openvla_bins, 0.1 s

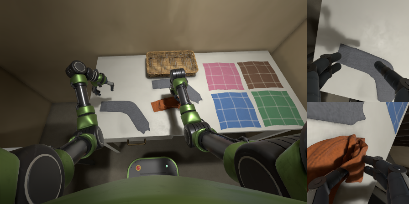R 203 6 923, 48 75 46, 55 15 -82, 21, tips 0 -19 146, 12 18 146, -12 18 146. L -308 -71 870, 0 46 89, 95 -27 14, 65, tips 0 42 146, 12 -40 147, -12 -40 147. Base. Head -3 62. Camera 1663, 0 -47 -88

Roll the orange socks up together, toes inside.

126 126 128 134 123 131 57 128 128 128 128 128 128 128 128 128 128 128 128 128 128 128 132 128 128 128 128 128 128 128 128 128 128 128 128 128 128
